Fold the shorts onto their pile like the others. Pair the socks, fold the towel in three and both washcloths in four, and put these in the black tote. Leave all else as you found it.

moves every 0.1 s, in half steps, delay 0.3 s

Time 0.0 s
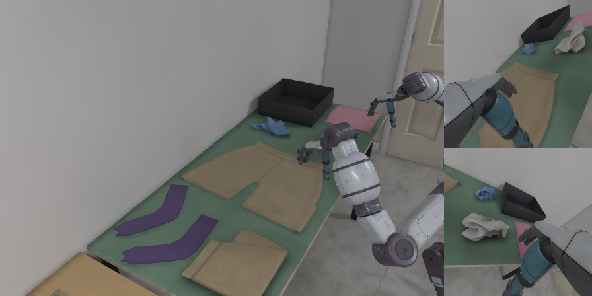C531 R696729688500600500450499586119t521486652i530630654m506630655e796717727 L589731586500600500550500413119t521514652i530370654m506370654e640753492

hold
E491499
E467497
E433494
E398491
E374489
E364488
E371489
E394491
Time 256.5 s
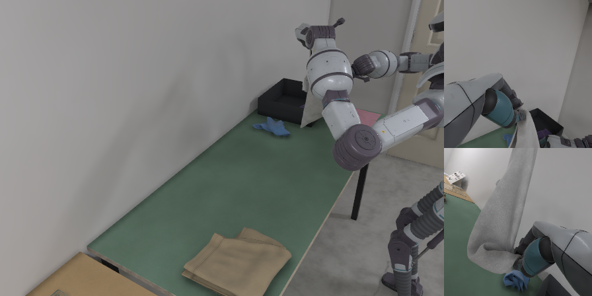C531 R619703697458591498409458497000t519548652i531564655m505561653e755685770 L589620655537567565563534430000t522452653i530435655m506438653e596656504

L500496500
hold
hold
hold
hold
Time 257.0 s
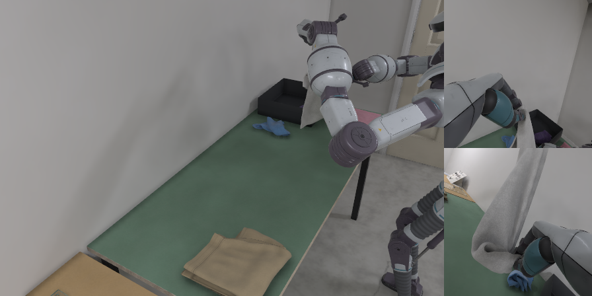C531 R618706694458591498409458497000t519548652i531564655m505561653e753689768 L590618657537567565563534430000t522451653i530435655m506438653e594655507

Rt505522491i498485494m501501499
Rt503494499i499514501m501515500
Rt502472501i499529500m500530502
Rt502466501i500534499m501534501
Rt501472501i500524498m500524501
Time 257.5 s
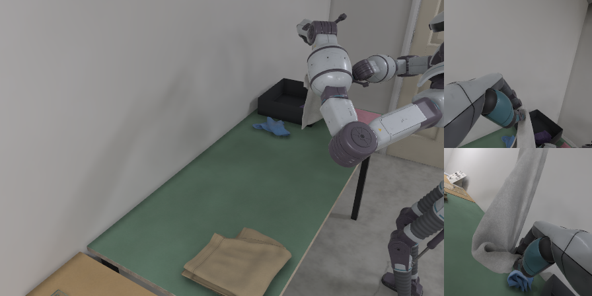C531 R618706694458591498409458497000t519548652i530564655m505563653e753689768 L590617657537567565563534430000t522451653i530435655m506438653e594655507

Rt500489500i500511499
Rt500499500
hold
hold
hold
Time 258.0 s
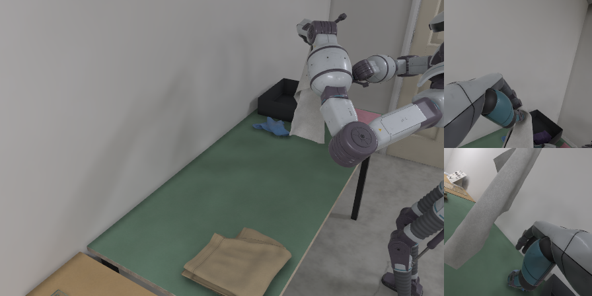C531 R618707694458591498409458497062t522516653i530598654m506598654e753689768 L590617657537566565563534430000t522451653i530435655m506438653e594655507

hold
hold
hold
hold
hold
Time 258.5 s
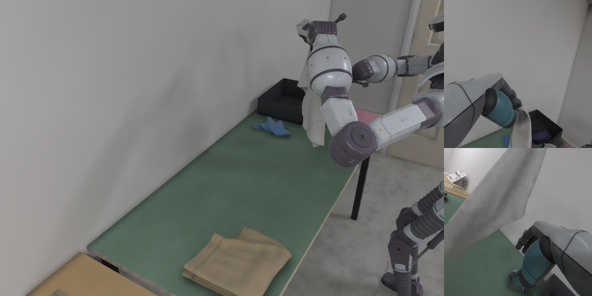C531 R618707694458591498409458497061t522518653i530599655m506599654e753689768 L590617657537566565563534430000t522451653i530435655m506438653e594655507

hold
hold
hold
hold
hold
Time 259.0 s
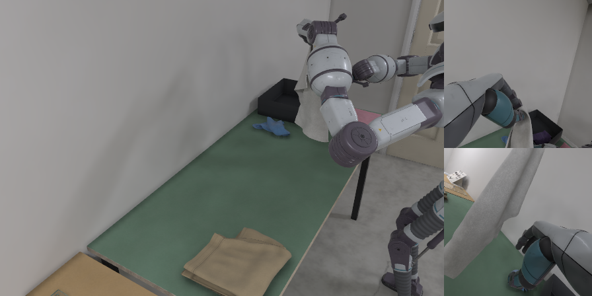C531 R618707694458591498409458497061t522518653i530599655m506599654e753689768 L590617657537566565563534430000t522451653i530435655m506438653e594655507

hold
hold
hold
hold
hold
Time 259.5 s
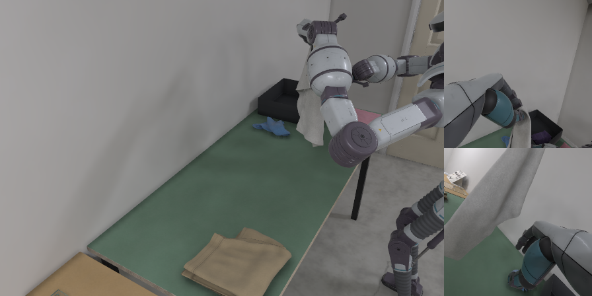C531 R618707694458591498409458497061t522518653i530599655m506599654e753689768 L590617657537566565563534430000t522451653i530435655m506438653e594655507

hold
hold
hold
hold
hold
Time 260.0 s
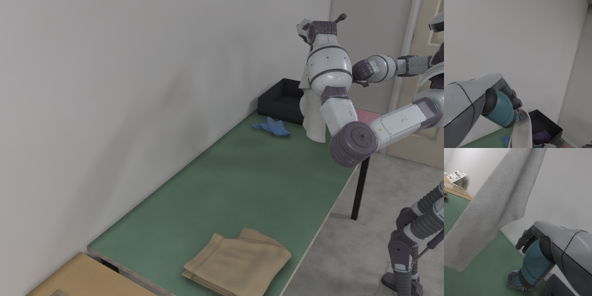C531 R618707694458591498409458497061t522518653i530599655m506599654e753689768 L590617657537566565563534430000t522451653i530435655m506438653e594655507

hold
hold
hold
hold
hold
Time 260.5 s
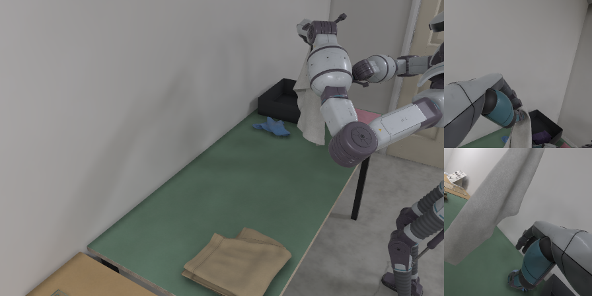C531 R618707694458591498409458497061t522518653i530599655m506599654e753689768 L590617657537566565563534430000t522451653i530435655m506438653e594655507

hold
hold
hold
hold
hold
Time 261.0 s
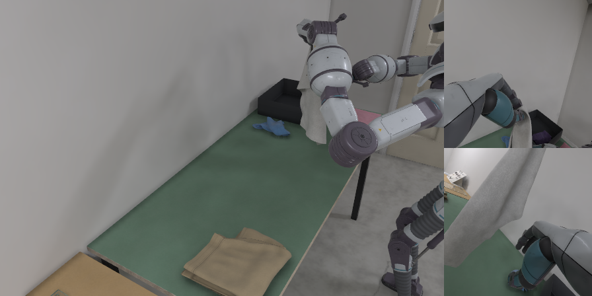C531 R618707694458591498409458497061t522518653i530599655m506599654e753689768 L590617657537566565563534430000t522451653i530435655m506438653e594655507

hold
hold
hold
hold
hold
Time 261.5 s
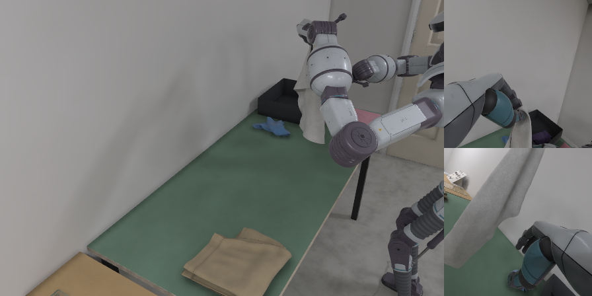C531 R618707694458591498409458497061t522518653i530599655m506599654e753689768 L590617657537566565563534430000t522451653i530435655m506438653e594655507

hold
hold
hold
hold
hold
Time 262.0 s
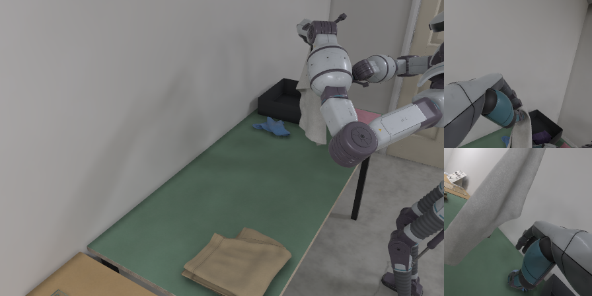C531 R618707694458591498409458497061t522518653i530599655m506599654e753689768 L590617657537566565563534430000t522451653i530435655m506438653e594655507

hold
hold
hold
hold
hold
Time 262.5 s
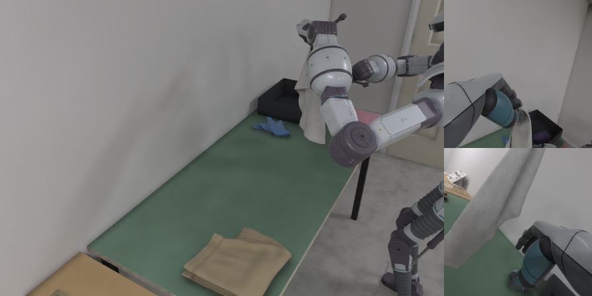C531 R618707694458591498409458497061t522518653i530599655m506599654e753689768 L590617657537566565563534430000t522451653i530435655m506438653e594655507

hold
hold
R501500502 L499500503498500504500
R503500505 L496500505496498508500
R505500508 L492502510492498513500
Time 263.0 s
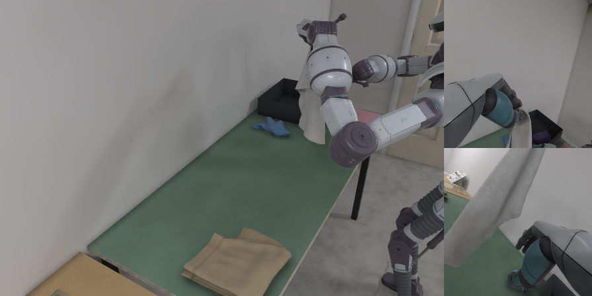C531 R618707694458591498409458497061t522518653i530599655m506599654e753689768 L590617657537566565563534430000t522451653i530435655m506438653e594655507

R508500512 L490504514489498517500
R510500515 L491504515488498518500
R511500517 L489504517487498520500
R510500515 L489504517485496522500
R510500515 L490504518485496522500
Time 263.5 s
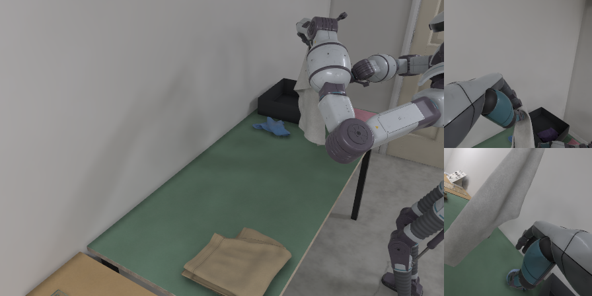C531 R619707696458591499409458497061t522518653i530599655m506599654e755688769 L588618659530573561560536428000t522451653i530435655m506438653e592654511

R510500515 L492504517485496522500e485476529
R511500517 L492504517485498522500
R511500517 L494504516487498523500m500510495
R511500517 L494504516487498523500
R510500515 L495504518485496522500
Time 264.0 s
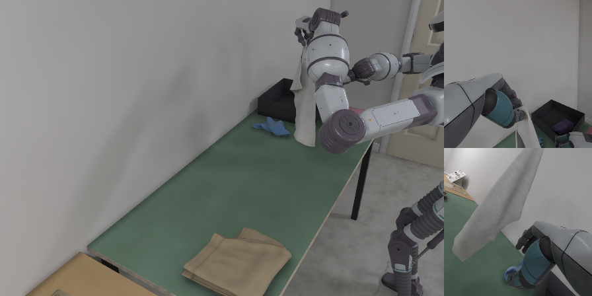C531 R621707700458591498409458497061t522518653i530599655m506599654e760686770 L585620663514584552556537426000t522451653i530435655m506438653e587650519

R510498515 L494506516485496522500i498527487
R510498515 L497504517487496523500
R512498514499498503500 L497506517488496525500
R513500516 L498504516488496525500
R512498518501498504500 L498506516488496525500
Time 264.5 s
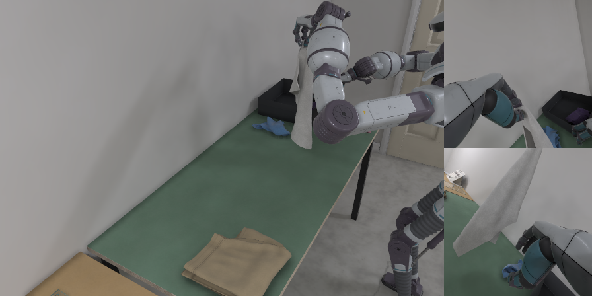C531 R624706704458591499409458497061t522518653i530599655m506599654e765683770 L582622667496591542550538422000t522451653i530435655m505440653e584645527

R509496518501496504500 L498504516490496525500
R507496517 L498506516490496525500
R508494519499496503500 L498508516490496525500
R508492519499496503500 L501506516489494527500
R508492519499496506500 L501508516489494527500
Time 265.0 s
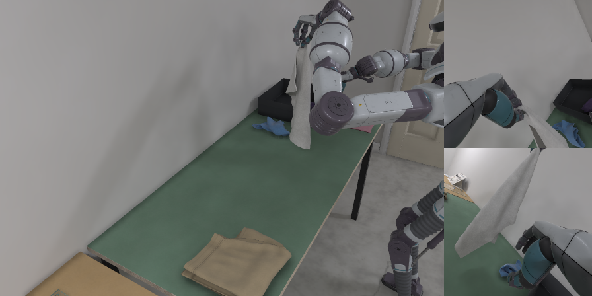C531 R626706708455589498411455495061t522518653i530599655m506599654e772680770 L581623670475591532545540420000t522451653i530435655m505440653e582641534

R508492519499496506500 L502506518489494527500e493480526
R508492519 L504508517490496525500
R506488520499496503500 L503504515490496525500
R505488516499496503500 L502506513491496523500
R505490516499496503500 L502506513492496520500
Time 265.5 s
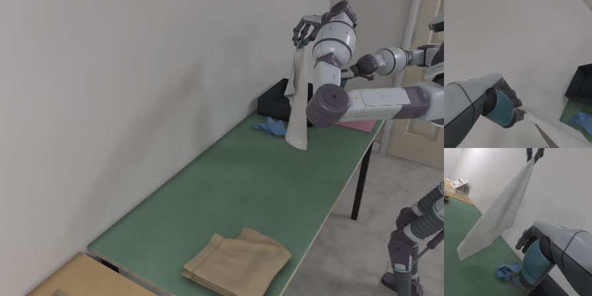C531 R628704712453588496412452492061t522518653i530599655m506599654e778676770 L580625674454586522539542418000t522451653i530435656m505440653e580638541

R505494511499498503500 L502506511492496517500
R502496511499498503500 L503502508494498513500
R502498506 L502502503
hold
L499500498
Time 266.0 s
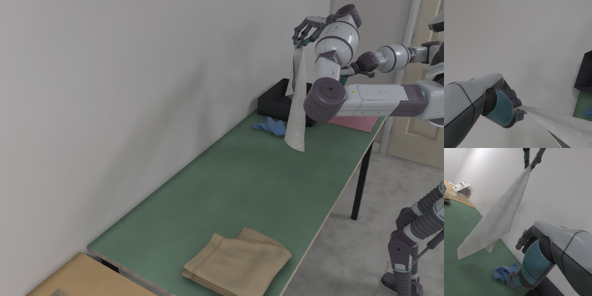C531 R629702716451587494414450490061t522518653i530599655m506599654e783672770 L580626677439578515534542416000t522450653i530435656m505440653e579635547

hold
hold
hold
hold
hold
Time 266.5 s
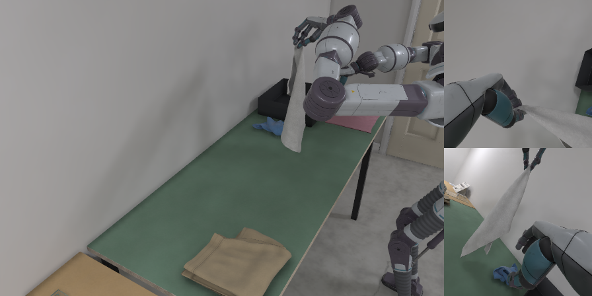C531 R629702716450587494414450489061t522518653i530599655m506599654e783671770 L580626677438577514534543416000t522450653i530435656m505440653e579634548

hold
hold
hold
hold
hold
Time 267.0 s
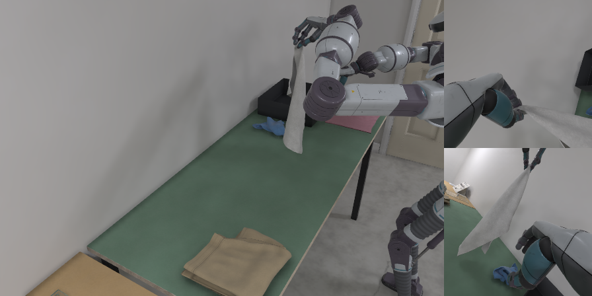C531 R629702716450587494414450489061t522518653i530599655m506599654e783671770 L580626677438577514534542416000t522450653i530435656m505440653e579634548

hold
hold
hold
hold
hold
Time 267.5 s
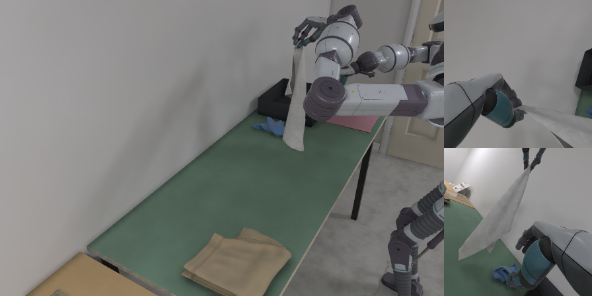C531 R629702716450587494414450490061t522518653i530599655m506599654e783671770 L580626677438577514534542416000t522450653i530435656m505440653e579634548

hold
hold
hold
hold
hold
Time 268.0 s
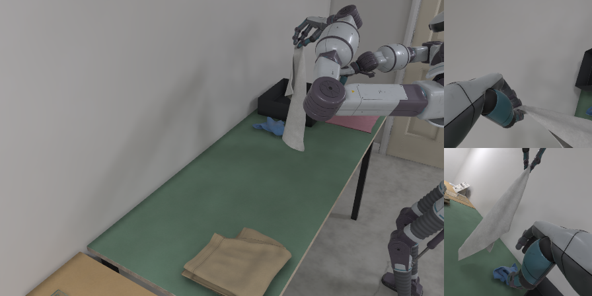C531 R629702716450587494414450490061t522518653i530599655m506599654e783671770 L580626677438577514534542416000t522450653i530435656m505440653e579634548

hold
hold
hold
hold
hold
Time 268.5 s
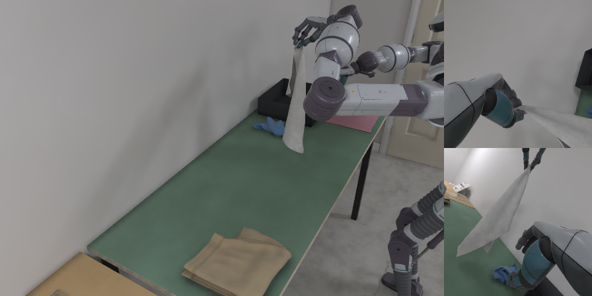C531 R629702716450587494414450490061t522518653i530599655m506599654e783671770 L580626677438577514534542416000t522450653i530435656m505440653e579634548

hold
hold
hold
hold
hold
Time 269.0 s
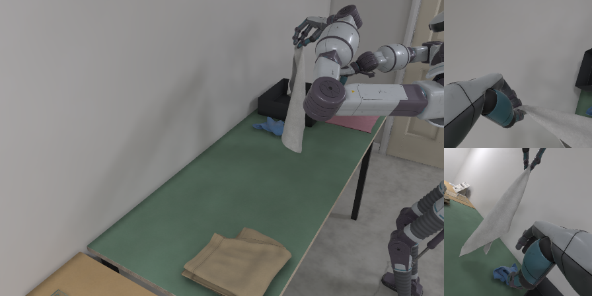C531 R629702716450587494414450490061t522518653i530599655m506599654e783671770 L580626677438577514534542416000t522450653i530435656m505440653e579634548

hold
hold
hold
hold
hold
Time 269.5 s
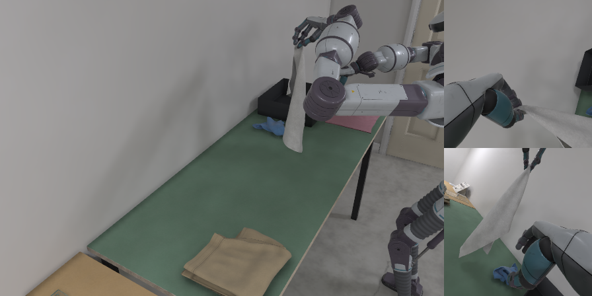C531 R629702716450587494414450490061t522518653i530599655m506599654e783671770 L580626677438577514534542416000t522450653i530435656m505440653e579634548

hold
hold
hold
hold
hold
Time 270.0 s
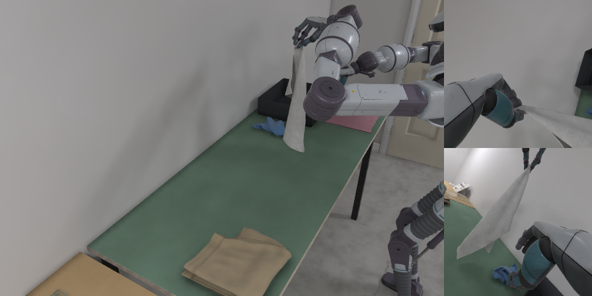C531 R629702716450587494414450490061t522518653i530599655m506599654e783671770 L580626677438577514534542416000t522450653i530435656m505440653e579634548

hold
hold
hold
hold
hold
